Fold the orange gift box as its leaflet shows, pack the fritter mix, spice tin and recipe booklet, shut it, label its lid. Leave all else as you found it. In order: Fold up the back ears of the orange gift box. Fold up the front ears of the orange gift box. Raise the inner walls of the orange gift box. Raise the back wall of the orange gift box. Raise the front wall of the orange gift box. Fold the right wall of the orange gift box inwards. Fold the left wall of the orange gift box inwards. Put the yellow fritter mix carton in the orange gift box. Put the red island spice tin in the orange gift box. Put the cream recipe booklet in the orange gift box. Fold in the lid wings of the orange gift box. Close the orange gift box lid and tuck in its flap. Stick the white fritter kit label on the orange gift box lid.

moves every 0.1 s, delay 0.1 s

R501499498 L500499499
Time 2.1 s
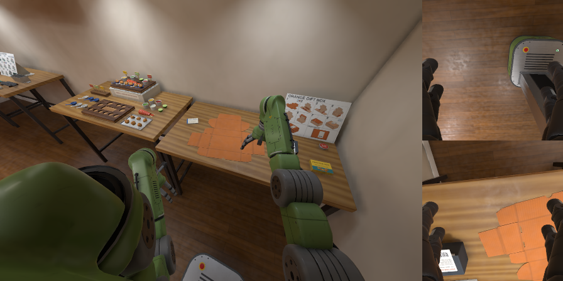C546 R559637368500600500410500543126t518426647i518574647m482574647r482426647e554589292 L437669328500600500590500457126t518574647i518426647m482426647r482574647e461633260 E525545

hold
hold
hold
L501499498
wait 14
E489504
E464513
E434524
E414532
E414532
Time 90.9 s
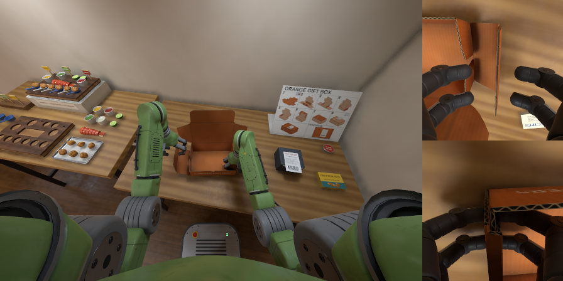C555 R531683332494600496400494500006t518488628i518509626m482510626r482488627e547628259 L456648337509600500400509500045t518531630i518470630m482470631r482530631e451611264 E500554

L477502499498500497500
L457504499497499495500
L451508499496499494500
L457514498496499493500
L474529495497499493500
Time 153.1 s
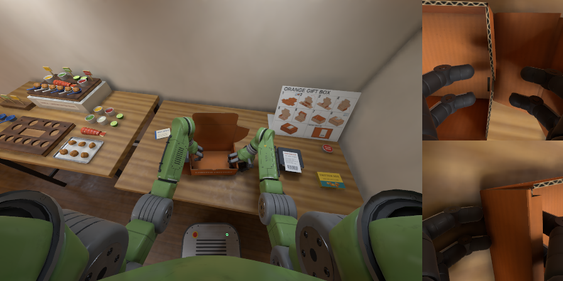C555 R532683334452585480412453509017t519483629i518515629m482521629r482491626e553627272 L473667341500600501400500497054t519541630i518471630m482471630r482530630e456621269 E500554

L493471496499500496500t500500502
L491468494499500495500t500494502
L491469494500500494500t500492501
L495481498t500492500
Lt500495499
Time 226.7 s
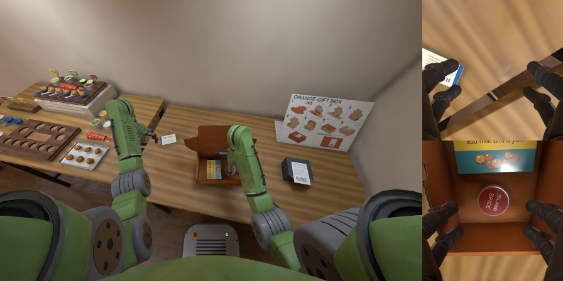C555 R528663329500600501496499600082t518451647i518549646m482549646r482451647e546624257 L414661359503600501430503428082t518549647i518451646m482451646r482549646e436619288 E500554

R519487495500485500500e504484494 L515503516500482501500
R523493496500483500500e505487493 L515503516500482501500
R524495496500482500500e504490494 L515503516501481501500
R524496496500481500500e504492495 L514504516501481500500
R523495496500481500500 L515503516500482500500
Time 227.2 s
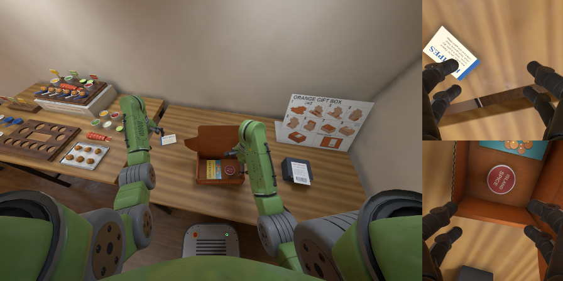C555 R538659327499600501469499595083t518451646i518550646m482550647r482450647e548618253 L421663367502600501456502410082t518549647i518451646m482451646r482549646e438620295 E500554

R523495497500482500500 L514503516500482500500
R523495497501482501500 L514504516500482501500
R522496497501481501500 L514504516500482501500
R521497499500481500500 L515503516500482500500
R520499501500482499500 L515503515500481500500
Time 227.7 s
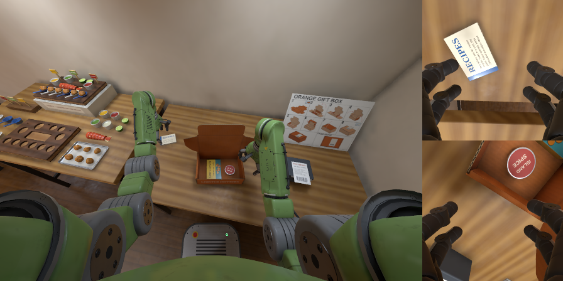C555 R551656326497600501435497576083t518451646i518550646m482550647r482450647e550614251 L429665378501600500492500400082t518549647i518451646m482451646r482549646e441617303 E500554

R518499503501482500500 L514503516500481501500
R517499505501481500500 L514504516500482501500
R518500505500481500500 L513503515501483500500
R518501505500482500500 L508501508501489500500
R517501505501482500500 L503499502
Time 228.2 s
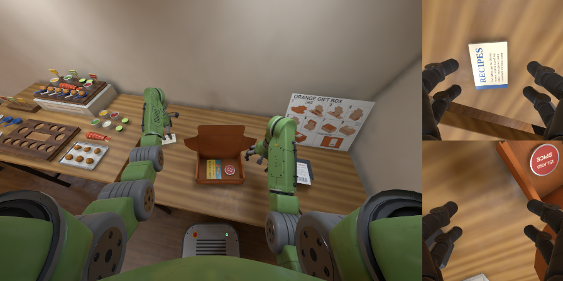C555 R560656328496600500414496551083t518451646i518550646m482550647r482450647e551612254 L436667385500600499521499402082t518549647i518451646m482451646r482549646e444613309 E500554

R500499498500500500500 L500499498500500500500
hold
hold
hold
hold
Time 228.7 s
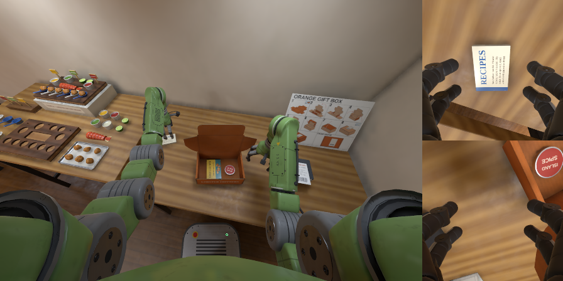C555 R560656328496600500414496551083t518451646i518550646m482550647r482450647e551612254 L436667385500600499522499402082t518549647i518451646m482451646r482549646e444613309 E500554

R511499503501493500500t500503500i500497500m500498500r500502500
R521499506501485500500t500509496i500492497m500492497r500508497e505501511
R500499498500500500500t500512491i500488491m500488491r500512491
Rt500509491i500487486m500487487r500513487
R500500499t500509489i500489487m500489487r500511487
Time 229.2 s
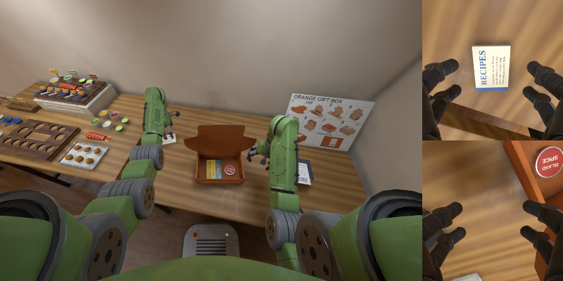C555 R560656328496600500414496550062t518461640i518539641m482539641r482461641e551612254 L436667385500600499522499402082t518549647i518451646m482451646r482549646e444613309 E500554

Rt500503496i500496493m500496493r500504493
Ri500497497m500497496r500503496
Ri500499499m500499499
Rt500501497
Rt500504496
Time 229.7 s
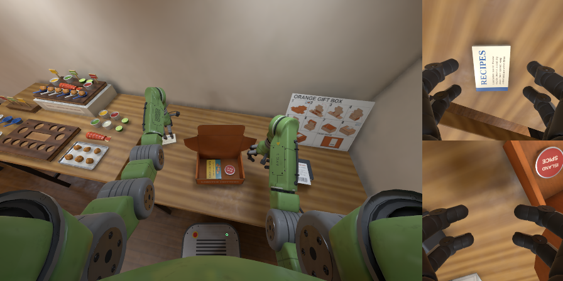C555 R560656328496600500414497550050t518465635i518531631m482531631r482469630e551612254 L436667385500600499521499402082t518549647i518451646m482451646r482549646e444613309 E500554

Rt500503499i500496499m500496499r500504499e500505502
Rt501500500i500499500m500499500r500500501
Rt500501500i500498500m500498500r500502500
Rt500501498i500502500m500502500r500498500
Ri500502500r500499500
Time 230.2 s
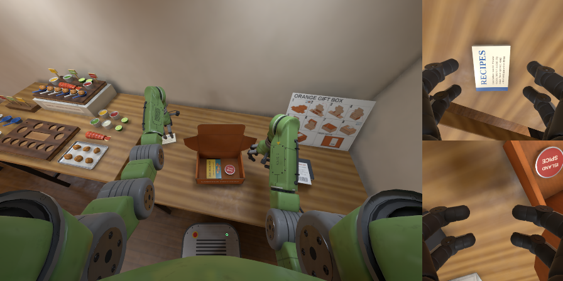C555 R560655328496600500414497550045t518469631i518530630m482530630r482470630e551613254 L436666385500600499521499402082t518549647i518451646m482451646r482549646e444613309 E500554

hold
hold
R500502501500493500500
R500503505501485500500
R500504506501482501500
R500504506501483501500
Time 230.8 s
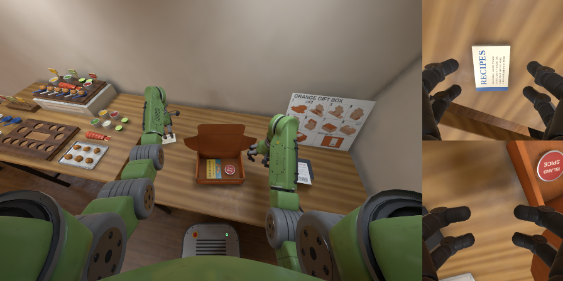C555 R560656330496600500407496537046t518469630i518531630m482531630r482470631e551612256 L436666385500600499521499402082t518549647i518451646m482451646r482549646e444613309 E500554

R500504506501483500500
R500503506501483500500
R501504505501483500500
R503504505501485501500
R509502505501491501500
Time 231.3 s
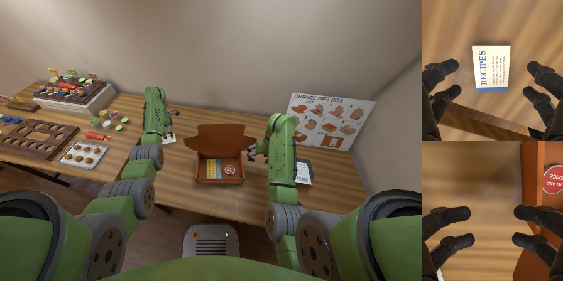C555 R560659334495600499400495506046t518469630i518531630m482531630r482470631e552612259 L436666385500600499521499402082t518549647i518451646m482451646r482549646e444613309 E500554

R515501505501496500500
R519501504
R521500504
R522500503
R523500504
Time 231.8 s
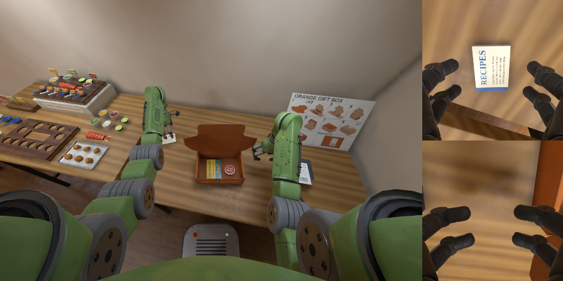C555 R570660337494600500400494500046t518469630i518531630m482531630r482470631e555612263 L436666385500600499521499402082t518549647i518451646m482451646r482549646e444613309 E500554

R524499504
R523499504
R514500502
hold
R500499498
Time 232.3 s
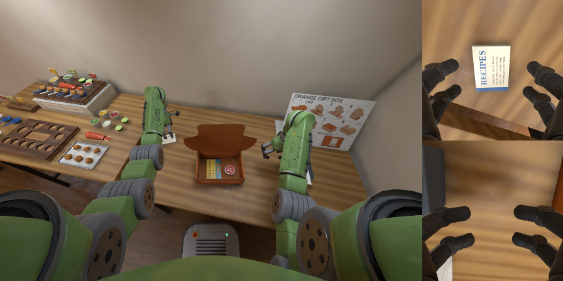C555 R579660339494600500400494500046t518469630i518531630m482531630r482470631e557611267 L436666385500600499521499402082t518549647i518451646m482451646r482549646e443613309 E500554

hold
hold
hold
hold
R499499500
hold
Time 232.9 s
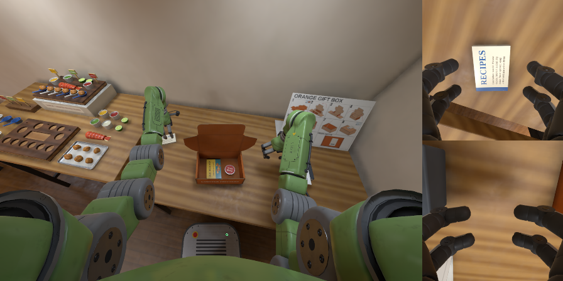C555 R579660339495600500400495500046t518469630i518531630m482531630r482470631e557611267 L436666385500600499521499402082t518549647i518451646m482451646r482549646e444613309 E500554

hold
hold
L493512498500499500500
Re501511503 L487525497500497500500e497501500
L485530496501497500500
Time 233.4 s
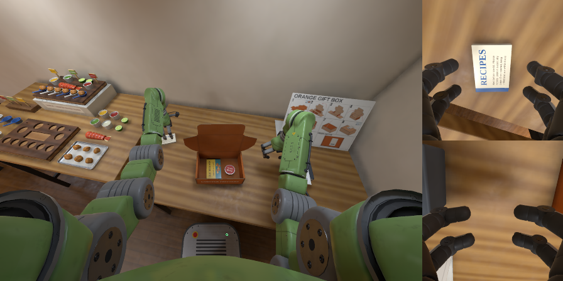C555 R579660339495600500400495501046t518469630i518531630m482531630r482470631e557613267 L433672385500600499523499403082t518549647i518451646m482451646r482549646e442614309 E500554

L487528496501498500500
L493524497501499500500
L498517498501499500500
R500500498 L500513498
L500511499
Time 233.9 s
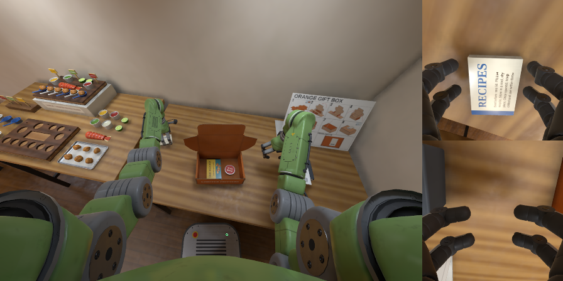C555 R579660339495600500400495500046t518469630i518531630m482531630r482470631e558614267 L430684384500600500526500403082t518549647i518451646m482451646r482549646e441616308 E500554

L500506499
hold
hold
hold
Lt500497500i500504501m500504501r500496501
